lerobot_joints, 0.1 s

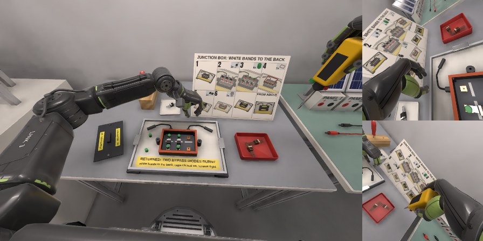R joints 120 70 -78 90 99 -93 5, 455 -379 331, 0 0 -100, 94 34 0, 36, tips 16 21 124, 21 72 126, 4 72 125, -13 67 121, -28 67 109. L joints 82 27 -82 92 82 -55 0, 514 -21 62, 2 -4 -100, -44 90 -4, 25, tips 15 -27 125, 24 -67 125, 7 -67 125, -10 -40 66, -21 -39 59. Torso joints 393. Base. Head 4 48. Camera 102 3 480, 66 4 -75, 7 -100 0
{"right_j1.pos": 119.6, "right_j2.pos": 69.5, "right_j3.pos": -77.8, "right_j4.pos": 90.4, "right_j5.pos": 99.1, "right_j6.pos": -92.6, "right_j7.pos": 5.4, "right_grip.pos": 37, "right_thumb_x.pos": 16.4, "right_thumb_y.pos": 20.8, "right_thumb_z.pos": 124.3, "right_index_x.pos": 21.3, "right_index_y.pos": 71.6, "right_index_z.pos": 125.7, "right_middle_x.pos": 4.1, "right_middle_y.pos": 71.9, "right_middle_z.pos": 125.2, "right_ring_x.pos": -12.6, "right_ring_y.pos": 67.1, "right_ring_z.pos": 121.4, "right_little_x.pos": -27.7, "right_little_y.pos": 67.3, "right_little_z.pos": 109.4, "left_j1.pos": 81.9, "left_j2.pos": 26.6, "left_j3.pos": -82.0, "left_j4.pos": 91.8, "left_j5.pos": 82.1, "left_j6.pos": -54.9, "left_j7.pos": 0.4, "left_grip.pos": 26, "left_thumb_x.pos": 14.5, "left_thumb_y.pos": -26.9, "left_thumb_z.pos": 124.6, "left_index_x.pos": 24.1, "left_index_y.pos": -67.1, "left_index_z.pos": 125.0, "left_middle_x.pos": 6.6, "left_middle_y.pos": -67.3, "left_middle_z.pos": 125.2, "left_ring_x.pos": -9.6, "left_ring_y.pos": -40.3, "left_ring_z.pos": 65.7, "left_little_x.pos": -21.1, "left_little_y.pos": -38.6, "left_little_z.pos": 59.0, "t1.pos": 393.2, "forward.pos": 0.0, "left.pos": 0.0, "turn_left.pos": 0.0, "pan.pos": 3.7, "tilt.pos": 48.3}

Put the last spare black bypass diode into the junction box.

{"right_j1.pos": 119.6, "right_j2.pos": 69.4, "right_j3.pos": -77.8, "right_j4.pos": 90.2, "right_j5.pos": 99.1, "right_j6.pos": -92.7, "right_j7.pos": 5.2, "right_grip.pos": 22, "right_thumb_x.pos": 18.0, "right_thumb_y.pos": 54.8, "right_thumb_z.pos": 113.2, "right_index_x.pos": 20.8, "right_index_y.pos": 52.0, "right_index_z.pos": 120.2, "right_middle_x.pos": 4.4, "right_middle_y.pos": 60.7, "right_middle_z.pos": 121.2, "right_ring_x.pos": -12.0, "right_ring_y.pos": 63.2, "right_ring_z.pos": 120.4, "right_little_x.pos": -27.6, "right_little_y.pos": 67.2, "right_little_z.pos": 109.4, "left_j1.pos": 80.7, "left_j2.pos": 30.3, "left_j3.pos": -79.6, "left_j4.pos": 85.4, "left_j5.pos": 87.1, "left_j6.pos": -56.0, "left_j7.pos": -9.7, "left_grip.pos": 26, "left_thumb_x.pos": 14.6, "left_thumb_y.pos": -27.1, "left_thumb_z.pos": 124.5, "left_index_x.pos": 24.1, "left_index_y.pos": -67.2, "left_index_z.pos": 125.0, "left_middle_x.pos": 6.6, "left_middle_y.pos": -66.4, "left_middle_z.pos": 125.3, "left_ring_x.pos": -9.7, "left_ring_y.pos": -40.3, "left_ring_z.pos": 64.9, "left_little_x.pos": -20.9, "left_little_y.pos": -38.9, "left_little_z.pos": 58.7, "t1.pos": 393.2, "forward.pos": 0.1, "left.pos": 0.2, "turn_left.pos": 0.0, "pan.pos": 3.9, "tilt.pos": 48.3}
